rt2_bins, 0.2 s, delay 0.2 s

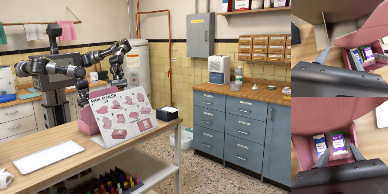R 603 -46 115, 30 2 -95, 3 -100 -1, 63. L 651 186 195, 56 -26 -79, -42 -91 0, 60. Base. Camera 1968 -767 643, -72 64 -28, 68 73 -5

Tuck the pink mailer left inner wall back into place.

0 144 88 147 135 82 149 109 138 123 115 128 128 128 115 128 128 128
